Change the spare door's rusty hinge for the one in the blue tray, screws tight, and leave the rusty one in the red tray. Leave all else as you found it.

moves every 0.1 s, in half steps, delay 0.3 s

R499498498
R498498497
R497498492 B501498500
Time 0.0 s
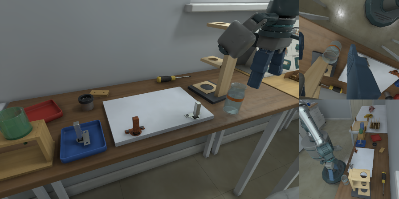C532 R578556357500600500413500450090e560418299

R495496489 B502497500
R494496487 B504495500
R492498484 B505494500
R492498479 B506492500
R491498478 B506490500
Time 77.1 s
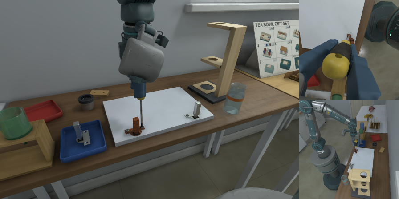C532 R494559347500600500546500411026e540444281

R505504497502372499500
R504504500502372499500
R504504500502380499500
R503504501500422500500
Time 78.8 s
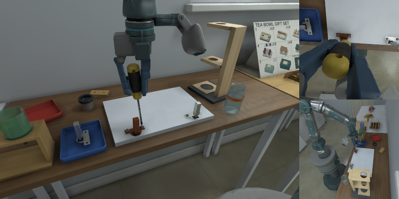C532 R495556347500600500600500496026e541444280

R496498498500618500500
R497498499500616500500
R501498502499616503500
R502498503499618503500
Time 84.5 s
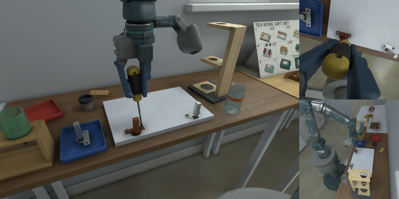C532 R495557347500600500594500534026e541444280

R497498499498618501500
R497498499498618501500
R498498501498618501500
R497498499500616500500
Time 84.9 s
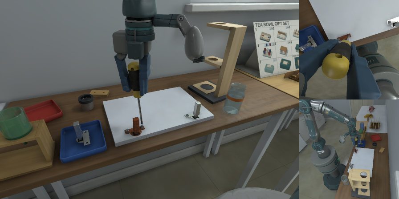C532 R495556347500600500590500457026e541444280

R497498502500616500500
R498498501501618502500
R501496502501618502500
R503496501501618502500
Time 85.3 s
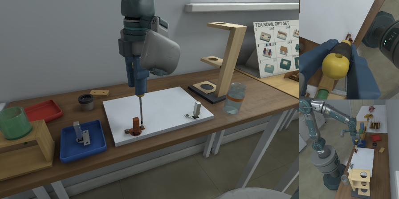C532 R494556348500600499530499405026e540444281

R499498503500618500500
R501498502501618502500
R504498502501618502500
R506496501501618502500
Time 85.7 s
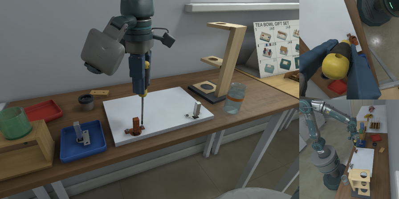C532 R494556348500600500451500413026e540444281

R504498502500618500500
R504498502500618500500
R506498501500618500500
R507496496503618501500
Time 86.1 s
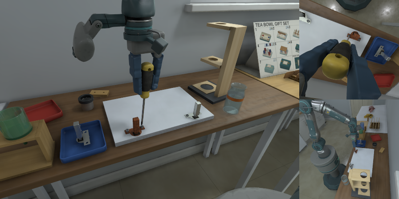C532 R494556349500600500403500477026e540444281

R505498497502616499500
R502498496502616499500
R503498498500618500500
R504498495500610500500
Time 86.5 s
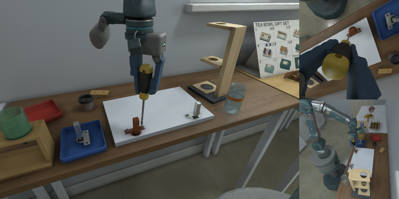C532 R495556349500600500417500556026e541444281

R504500495500572500500
R503504498500530500500
R502510499
R502514499
